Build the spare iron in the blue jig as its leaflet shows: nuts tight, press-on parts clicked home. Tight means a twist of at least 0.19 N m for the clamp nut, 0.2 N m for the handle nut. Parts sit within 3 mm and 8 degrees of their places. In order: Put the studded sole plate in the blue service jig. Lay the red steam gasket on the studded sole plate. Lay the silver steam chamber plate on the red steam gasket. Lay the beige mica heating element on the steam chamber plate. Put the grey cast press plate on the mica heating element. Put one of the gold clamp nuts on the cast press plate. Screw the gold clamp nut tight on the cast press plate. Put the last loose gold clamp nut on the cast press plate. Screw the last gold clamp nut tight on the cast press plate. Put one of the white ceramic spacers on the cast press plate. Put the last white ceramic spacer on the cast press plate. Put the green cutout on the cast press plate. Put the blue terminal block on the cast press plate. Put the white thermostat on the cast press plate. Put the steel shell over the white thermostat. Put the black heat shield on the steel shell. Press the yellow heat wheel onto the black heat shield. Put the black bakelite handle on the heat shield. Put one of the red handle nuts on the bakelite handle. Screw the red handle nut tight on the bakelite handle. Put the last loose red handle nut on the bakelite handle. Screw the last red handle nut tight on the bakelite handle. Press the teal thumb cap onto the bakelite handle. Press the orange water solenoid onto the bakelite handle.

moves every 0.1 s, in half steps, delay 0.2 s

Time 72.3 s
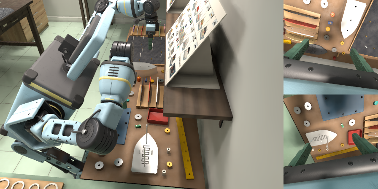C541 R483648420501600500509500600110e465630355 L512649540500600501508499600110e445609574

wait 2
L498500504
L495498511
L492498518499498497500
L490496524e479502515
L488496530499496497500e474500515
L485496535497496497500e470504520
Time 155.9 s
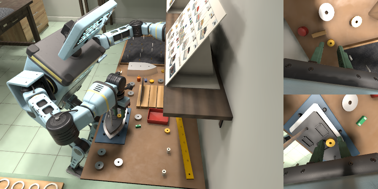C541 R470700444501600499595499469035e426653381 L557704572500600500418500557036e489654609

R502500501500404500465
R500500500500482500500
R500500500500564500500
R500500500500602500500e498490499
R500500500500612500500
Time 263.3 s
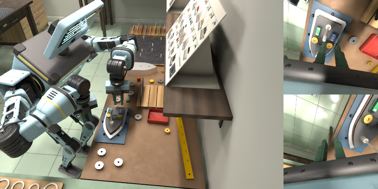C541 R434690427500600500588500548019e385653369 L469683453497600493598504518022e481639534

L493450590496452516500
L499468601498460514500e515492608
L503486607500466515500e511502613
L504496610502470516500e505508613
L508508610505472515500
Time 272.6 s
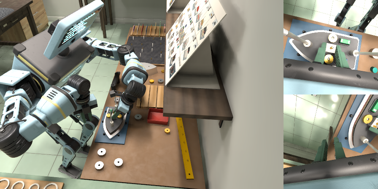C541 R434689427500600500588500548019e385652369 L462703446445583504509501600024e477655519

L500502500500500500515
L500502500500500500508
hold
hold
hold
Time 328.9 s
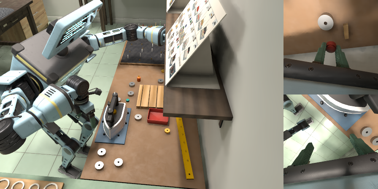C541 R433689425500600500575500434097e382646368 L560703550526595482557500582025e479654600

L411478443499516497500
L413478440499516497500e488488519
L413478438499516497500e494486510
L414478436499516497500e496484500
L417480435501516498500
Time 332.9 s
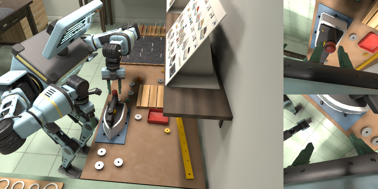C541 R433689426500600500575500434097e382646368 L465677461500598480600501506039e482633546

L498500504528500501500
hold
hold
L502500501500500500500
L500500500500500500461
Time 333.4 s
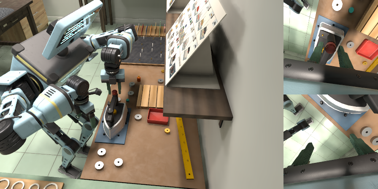C541 R433689425500600500575500434097e382646368 L465677461500600499600500506039e479631537

hold
hold
hold
hold
hold
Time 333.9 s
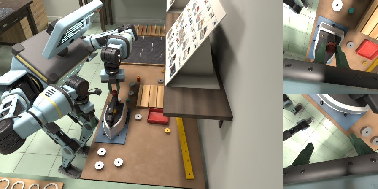C541 R433689425500600500575500434097e382646368 L465677461500600499600500506025e479631537

hold
L503502499
L503502499500524500500
L503502499500564500500e503508499
L502502501500592500500
L502502501500604500500
L502502501500606500500e506520496
L500502500498604499500
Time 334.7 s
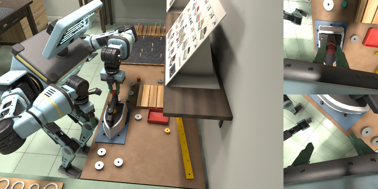C541 R433689425500600500575500434097e382646368 L465677461499600500590500457025e480635536

L500502500498602499500e504516495
L500502500500604500500
L500502500498604499500e503514497
L500502500498604499500e500498504
L500502500498604499500e498490504
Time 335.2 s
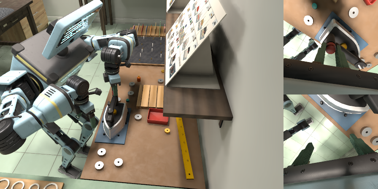C541 R433689425500600500575500434097e382646368 L465677461500600500514500401025e481639535

L501502503498604499500
L501502503498604499500
L501502503500604500500e500498504
L501502503500604500500e498486506
L501502503500604500500
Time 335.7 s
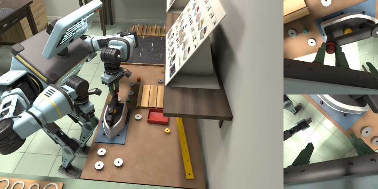C541 R433690425500600500575500434097e382646368 L465677461500600500426500433025e481639535

L501502503500580500500
L501502503499540502500
hold
hold
L501502503500452500515e499488508
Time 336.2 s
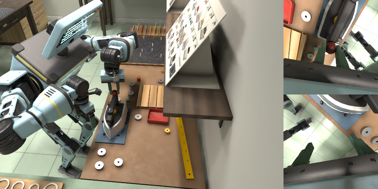C541 R433689425500600500575500434097e382646368 L464677461500600500400500493025e481640534

L501502503500406500514
L501500503499390502500e496478509
L500498500499388502500
L500498500502390501500
L500500500502390501500e493478501
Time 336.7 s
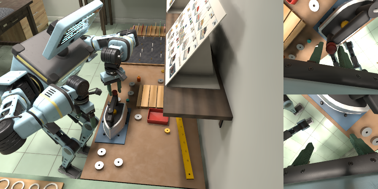C541 R433689425500600500575500434097e382646368 L465678462500600499425499434039e481636536

L499500497500388500500
L500500500500390500500
L500500500500390500500e492478503
L500500500500390500500
L498500499502390501500e490474504
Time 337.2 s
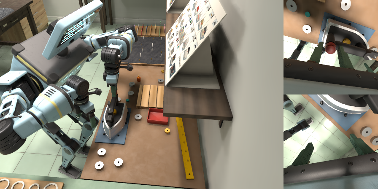C541 R433689425500600500575500434097e382646368 L465678461499600500519500402039e479631537

L500500500502390501500
L500498500500388500500e488472504
L500500500500388500500
L500500500500390500500e486472503
L500500500502390501500
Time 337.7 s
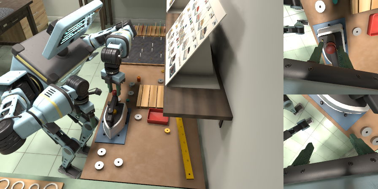C541 R433689425500600500575500434097e382646368 L465677461500600499594500467039e476624538

L500498500500390500500e482470501
L500500500500392500500
L498500499500392500500e480470500
L498500499499390502500
L500500500500390500500e475468498
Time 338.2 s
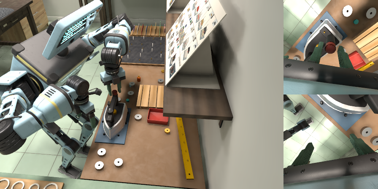C541 R433689425500600500575500434097e382646368 L465677461500600500576500564039e471616538

L502500501502390501500
L501498498500394500500
L500498500500404500461e492490499
L498500499500472500500e526530505
L500500500500556500500e558576502
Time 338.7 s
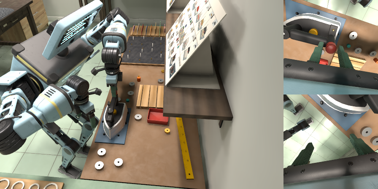C541 R433689425500600500575500434097e382646368 L465677461500600500486500599039e466610538

L501500498499600502500e562596498
L503500499497612501500
L501500498498612499500
L501500498498612499500
L501500498497612501500e512526498
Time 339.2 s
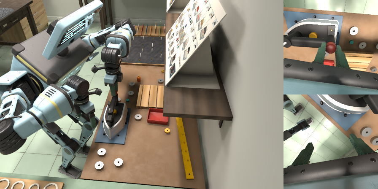C541 R433689425500600500575500434097e382646368 L465677461499600500544500590025e477627537

L503500499498612499500
L503500499497610501500e504510500
L503500499497606501500
L503500499497608501500e506516500
L503500499497608501500
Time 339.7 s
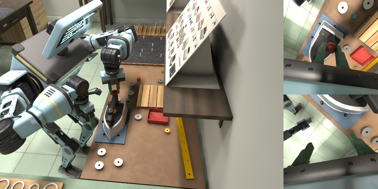C541 R433689425500600500575500434097e382646368 L465677461500600500600500497025e479632536

L503500499498610499500
L503500499498610499500e505518498
L503500499497610501500
L503498499498610499500
L503498499498610499500e503514497
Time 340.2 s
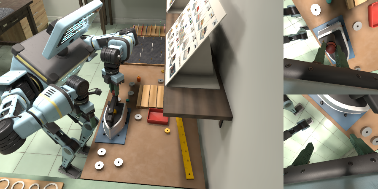C541 R433689425500600500575500434097e382646368 L464677461499600500549500413025e481638535

L503498499498612499500
L503498499498610499500
L503498499498610499500e503512499
L503498499498610499500
L503498499497610501500e500496504
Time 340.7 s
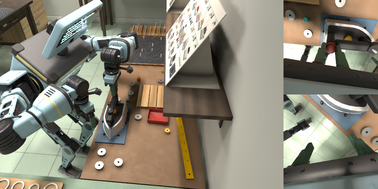C541 R433689425500600500575500434097e382646368 L464677461500600500450500414025e482642533

L503498499497610501500e500490506
L503498499497608501500
L503498499497578501500
L503498499497534501500
hold
